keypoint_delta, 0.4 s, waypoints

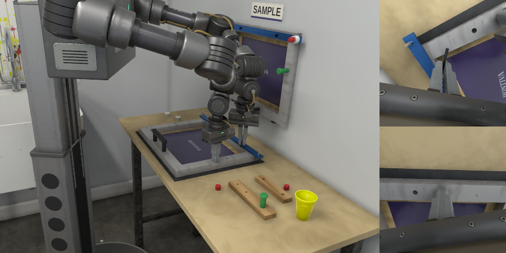R 109 565 1101, 0 100 0, -77 0 -64, 0. L 215 533 1182, 1 100 -1, -97 1 25, 4. Base. Camera 602, 1 37 93, 100 -3 0

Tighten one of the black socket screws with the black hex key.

R500512501500500500500500500 L486503508503500507489501498 B500500500
